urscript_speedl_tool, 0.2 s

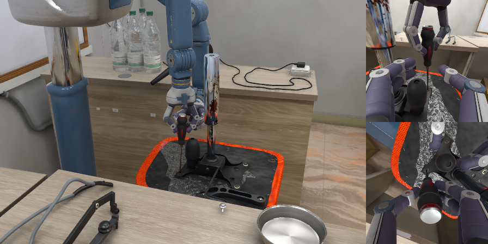R -16 543 1119, -2 100 -1, 95 2 31, 25, tips 0 -20 144, 12 21 146, -12 23 146. L 7 563 1196, -24 10 -97, -97 0 24, 42, tips 0 30 145, 12 -29 147, -12 -29 147. Camera 1364, -1 42 91, 100 2 0

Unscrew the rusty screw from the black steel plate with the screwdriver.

speedl(in_tool([0.000, 0.000, 0.000, 0.00, 0.00, 0.00]), a=5) # right
rq_move(235) # right
set_thumb([0.000, 0.000, 0.000]) # right
set_index([0.000, 0.000, 0.000]) # right
set_middle([0.000, 0.000, 0.000]) # right
speedl(in_tool([-0.003, 0.000, 0.011, 0.00, 0.00, 0.00]), a=5) # left
rq_move(180) # left
set_thumb([0.000, -0.014, -0.003]) # left
set_index([0.000, 0.019, 0.000]) # left
set_middle([0.000, 0.015, -0.003]) # left
